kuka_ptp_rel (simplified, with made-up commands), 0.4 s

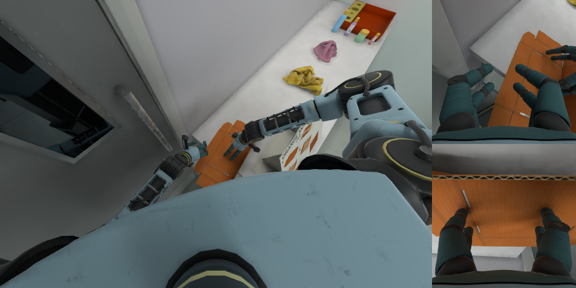R joints 68 53 -124 108 39 -36 -48, 363 -198 18, 20 18 -96, -67 74 0, 112, tips 18 -67 131, 19 68 131, -19 66 131, -19 -66 131. L joints 0 23 -51 103 4 -38 128, 397 -24 65, 53 -51 -67, -42 -85 31, 35, tips 19 26 131, 19 -26 131, -19 -25 131, -19 25 131. Torso joints 840. Base. Head -17 66. Camera 108 -18 717, 39 -12 -91, -30 -95 0

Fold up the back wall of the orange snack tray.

R: GRIP(103.2)
R: SET_index({index_x 0.0, index_y -2.1, index_z 0.6})
L: PTP_REL {A1 2.87, A2 -0.12, A3 -1.74, A4 -2.79, A5 5.11, A6 2.19, A7 -1.89}
L: GRIP(35.2)
